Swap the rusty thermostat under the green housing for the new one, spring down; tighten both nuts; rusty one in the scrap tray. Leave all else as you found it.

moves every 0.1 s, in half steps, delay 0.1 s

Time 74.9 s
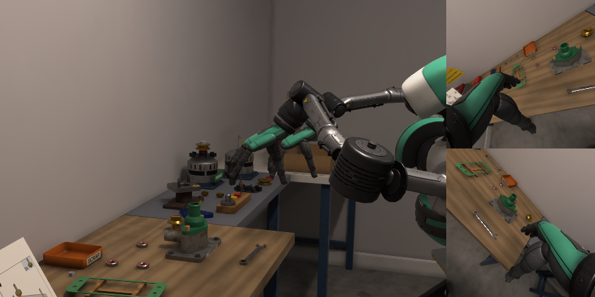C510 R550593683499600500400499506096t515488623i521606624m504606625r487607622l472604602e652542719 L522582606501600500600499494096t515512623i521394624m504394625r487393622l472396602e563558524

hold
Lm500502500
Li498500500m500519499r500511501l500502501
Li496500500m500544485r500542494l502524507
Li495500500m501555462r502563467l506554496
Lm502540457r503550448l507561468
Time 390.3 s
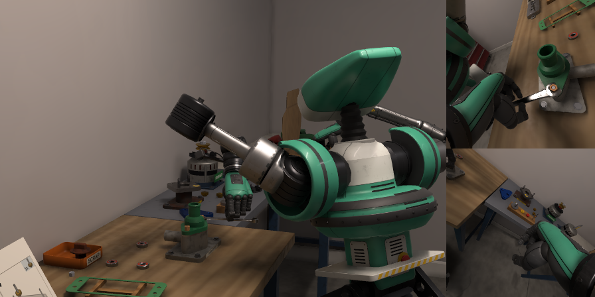C510 R582598749500600500407500537014t515526624i516567625m507543574r490540566l479539560e684579726 L506628675493600501483498598004t517470608i519445609m506456574r490460566l478461560e480548630

L498500501t501493496i500504496m500500497r500500497l501500497
Lt502492496i501506496
Lt502494496m500500497r500500497l501500497
Lm500500497r500500497l501499497
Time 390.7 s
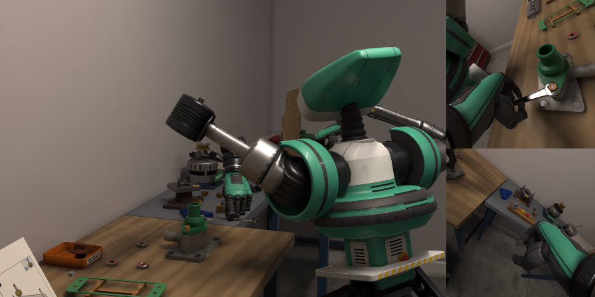C510 R582598749500600500407500537014t515526624i516567625m507543574r490540566l479539560e684579726 L506628676493600501482498598003t516468608i519444609m506456571r490460564l479461557e480548630

Lm500500497
Lm500500497r500500497l500500498
Lm500500497l500500498
L500498500m500500497r500499497l500500498
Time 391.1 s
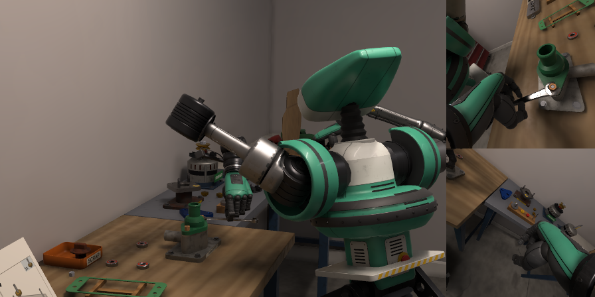C510 R583598749500600500407500537014t515526624i516567625m507543574r490540566l479539560e684579726 L506628676493600501482498598003t517468608i519444609m506456568r490460560l479460554e480548630

hold
L501498502m500500497r500499498l500499499
L503496503
L510496502m500499498r500499498l500499499
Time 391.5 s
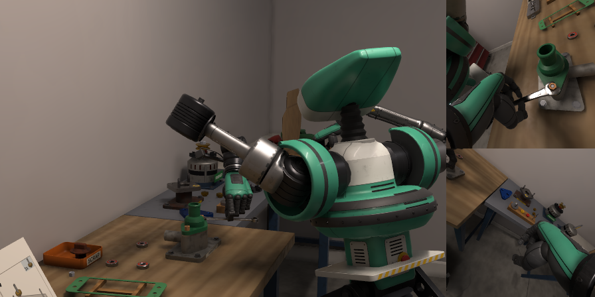C510 R582598749500600500407500537014t515526624i516567625m507543574r490540566l479539560e684579726 L506627676493600501482498598003t517468608i519444609m507456564r490459558l479460552e480548631

L514498501
L516498502
L516496502r499499499l500499499
L516490502
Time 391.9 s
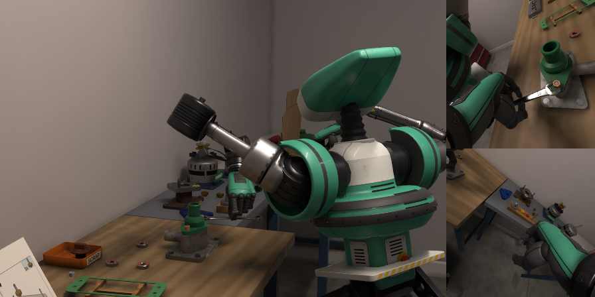C510 R582598749500600500407500537014t515526624i516567625m507543574r490540566l479539560e684579726 L509627677493600501482498598004t517468608i519444609m507455563r490458556l478459551e481548632

L514482501e510484502
L508462502
L504442501
L500430500t499497498i501505497
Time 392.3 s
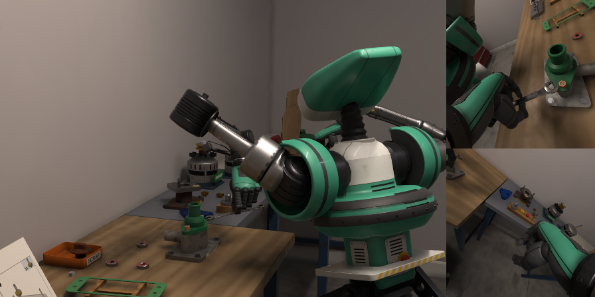C510 R583598749500600500407500537014t515526624i516567625m507543574r490540566l479539560e684579726 L511621677493600501482498598003t518467607i519444609m507455563r490457556l478458550e483546632

L500426500t499499499i501504498m500500501r500500501l501501501e511474482
L500438500i501504497m500501503r500500502l501501502e513474487
L500456498r500501503l501501503
L500478498t499498498i500505497
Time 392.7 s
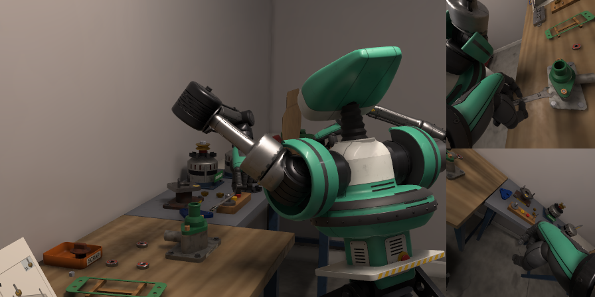C510 R583598749500600500407500537014t515526624i516567625m507543574r490540566l479539560e684579726 L511608678493600501482498598003t518468608i519444608m506456565r490458557l478459552e484541629

Lt499497498l500500501
L500498500t500496497i501505497m500499499r500499499l500500499
Li501506497m500499498r500499498l500499498
Lt500495496i501507496r500499498
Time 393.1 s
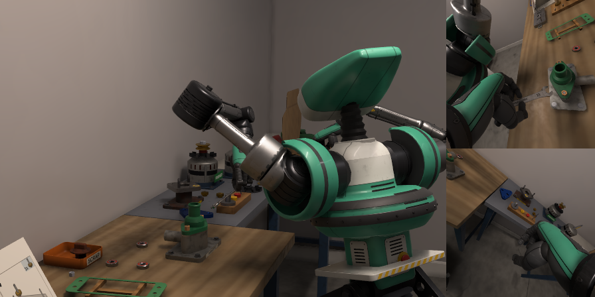C510 R582598749500600500407500537014t515526624i516567625m507543574r490540566l479539560e684579726 L511606677493600501482498598003t518468608i519444608m507456565r490458558l478459553e485540628

L500490500r500499498
L500480500i501506497m500500499
L500476500
L500480500
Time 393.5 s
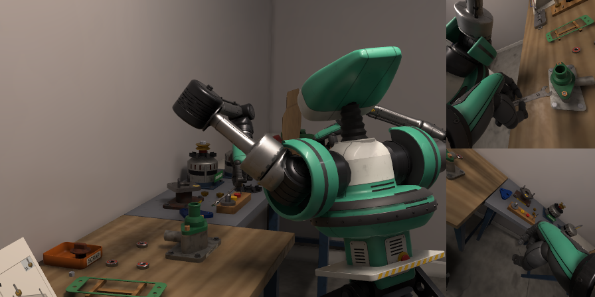C510 R582598749500600500407500537014t515526624i516567625m507543574r490540566l479539560e684579726 L511603677493600501482498598003t518468608i519444608m507455563r490457556l478458551e485540628

L500486500
hold
hold
L500500498
B500500501
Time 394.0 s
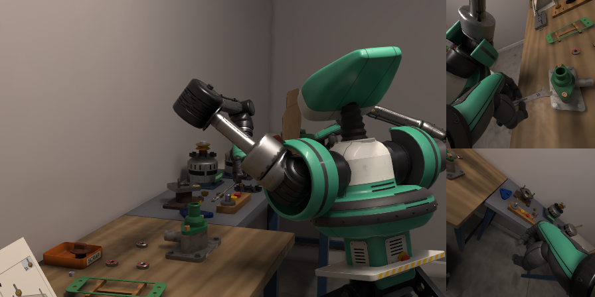C510 R582598749500600500407500537014t515526624i516567625m507543574r490540566l479539560e684579726 L511601678493600501482498598003t518468608i519444608m507455563r490457556l478458551e485539627

B500501507
B499504519
B498506533
B497509546
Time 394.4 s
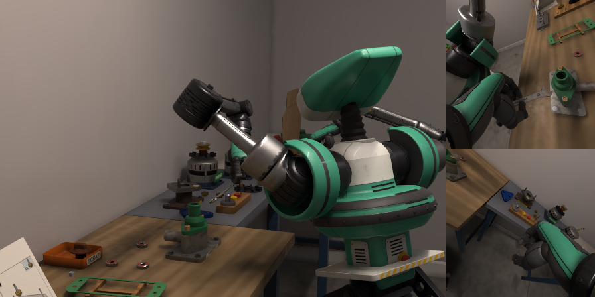C510 R580598749499600500406500535014t515526624i516567625m507543574r490540566l479539560e681579728 L510601675492600501480498598003t518468608i519444608m507455563r490457556l478458551e485539624

B496511557
B495512566
B495513572
B495514576
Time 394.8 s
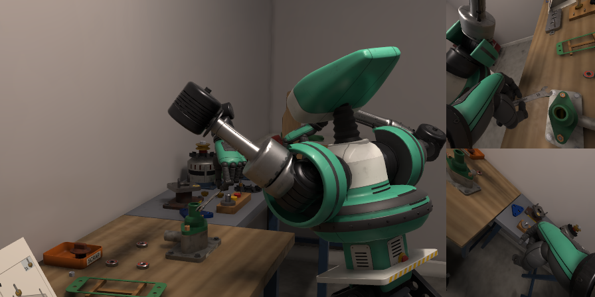C510 R554598738500600500401500517014t515526624i516567625m507543574r490540566l479539560e662579736 L499601653493600499462498592003t518468608i519444608m507455563r490457556l478458551e485539602

B494514577
B494513575
B495512570
B496511563
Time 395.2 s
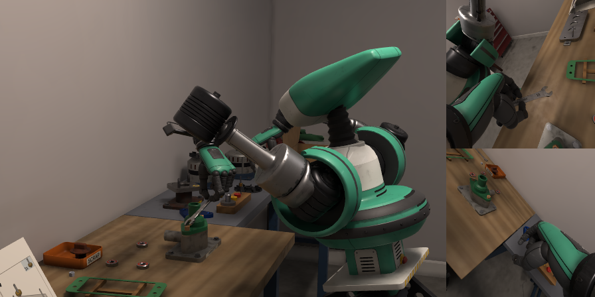C510 R528598720500600500400500495014t515526624i516567625m507543574r490540566l479539560e633579742 L493601625493600498442498582003t518468608i519444608m507455563r490457556l478458551e490539572

B497510554
B497508542
B498506529
Lt498495496 B499503515
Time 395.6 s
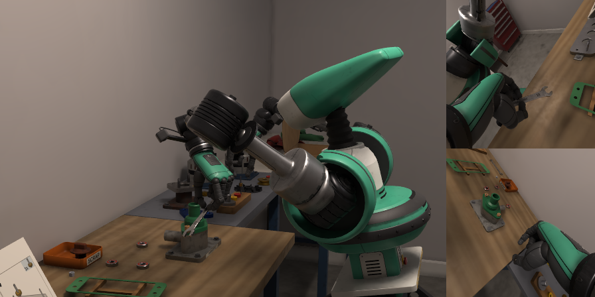C510 R513598705500600500402500480014t515526624i516567625m507543574r490540566l479539560e612579742 L493601606494600497431498572003t518468608i519444608m507455563r490457556l478458551e498539551

hold
L501500504498500500500
hold
hold
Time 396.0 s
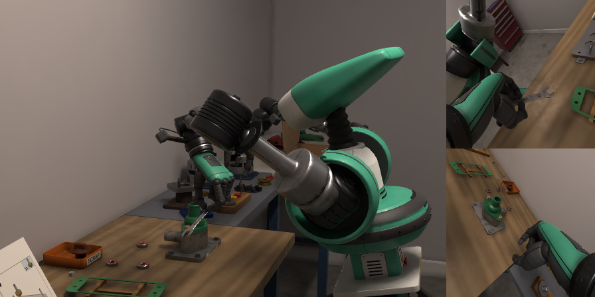C510 R511598704500600500402500479014t515526624i516567625m507543574r490540566l479539560e608579742 L493601605494600496430498571003t517468608i519444608m507455563r490457556l478458551e500539548

hold
hold
Le509486504
Le518474509
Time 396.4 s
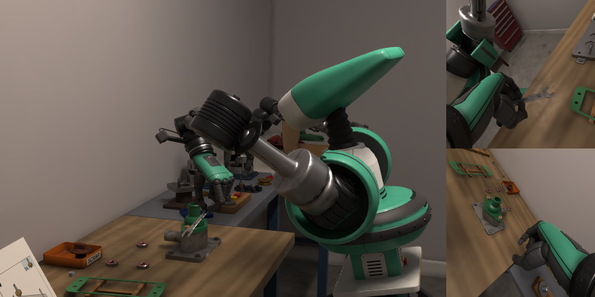C510 R511598704500600500402500479014t515526624i516567625m507543574r490540566l479539560e608579742 L493601604494600496430498571003t517468608i519444608m507455563r490457556l478458551e500539549

L502498500500502500500e520472511
L500500500497508495500e502496511
L500500502497512489500e483518510
L500504508496500483500
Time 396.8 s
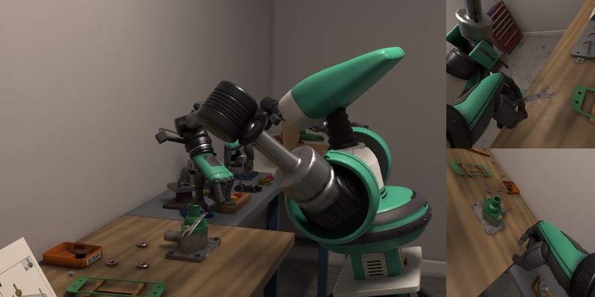C510 R512598704500600500402500479014t515526624i516567625m507543574r490540566l479539560e608579742 L493601604496600495433501574003t517468608i519444608m507455563r490457556l478458551e502535551

L504506515496484481500
L511506521497462487500e482522508
L515504524499444494500e484524490
L515504524500436498500e488526474
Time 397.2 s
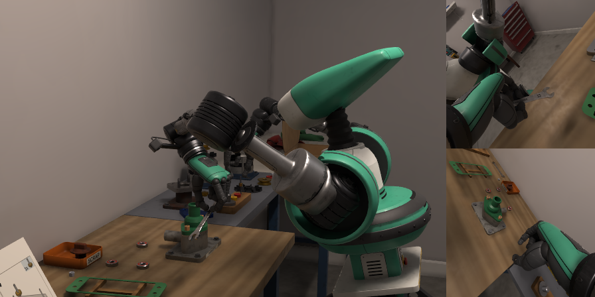C510 R511598704500600500402500479014t515526624i516567625m507543574r490540566l479539560e608579742 L495602608508599494421510561003t517468608i519444608m507455563r490457556l478458551e498540553

L517504525502434500500e490530467
L518504527502434500500e488540458
L518504529502434500500e487548454
L518504529502432500500e489552450
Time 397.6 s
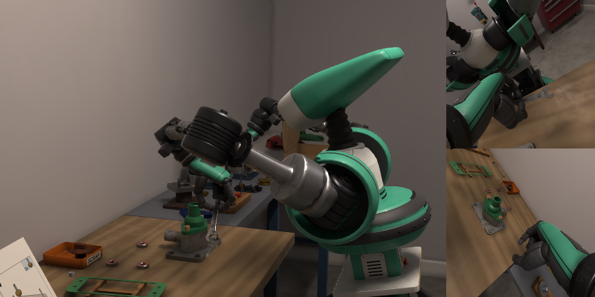C510 R511598704500600500402500479014t515526624i516567625m507543574r490540566l479539560e608579742 L498603614510599498402510517003t517468608i519444608m507455563r490457556l478458551e495547547

L520504529502432500500e494554449
L520504529502434500500e500548451
L517504531502434500500
L517502533502434500500
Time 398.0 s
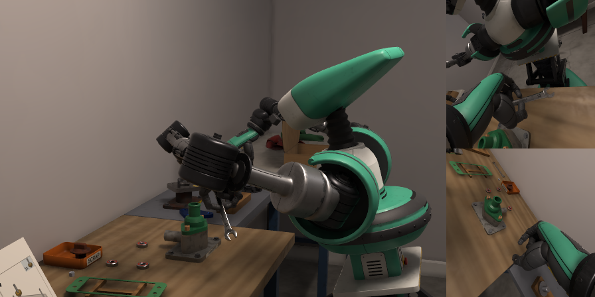C510 R511598704500600500402500479014t515526624i516567625m507543574r490540566l479539560e608579742 L502605621510600502405510469003t517468608i519444608m507455563r490457556l478458551e494557537

L517504533504434501500
L512504536504434501500e523494464
L507504541502434500500e523480475
L501502546502434500500e520474486
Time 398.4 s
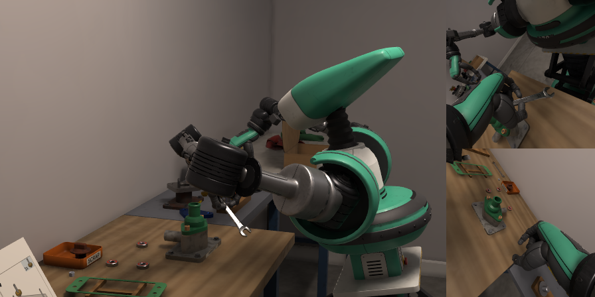C510 R511598704500600500402500479014t515526624i516567625m507543574r490540566l479539560e608579742 L505606628507599507430510429003t516468608i519444608m507455563r490457556l478458551e498558529

L498502551502434500500e517466498
L496504559501432502500
L495504565503434503500e513446532
L496504569503436503500e509444549
